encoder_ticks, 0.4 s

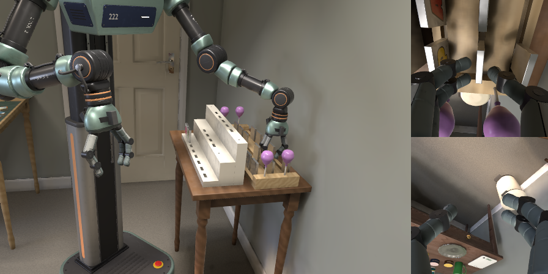R joints -8 32 120 30 -96 -74, 411 -338 265, 21 0 -98, 0 100 0, 56, tips 0 -37 145, 12 36 146, -12 36 146. L joints 31 10 44 11 -78 -139, 550 332 103, -3 -3 -100, 66 75 -4, 20, tips 0 19 146, 12 -18 147, -12 -18 147. Torso joints 928. Base. Camera 988 -797 630, -52 77 -37, 82 58 6
1951,2416,3419,2391,959,1201,56,0,-37,145,12,36,146,-12,36,146,2402,2165,2553,2169,1163,468,20,0,19,146,12,-18,147,-12,-18,147,928,0,0,2048

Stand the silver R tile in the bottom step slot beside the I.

1951,2417,3420,2391,960,1202,57,0,-37,145,12,37,146,-12,37,146,2429,2162,2463,2167,1228,457,0,0,10,146,12,-9,147,-12,-9,147,928,0,0,2048
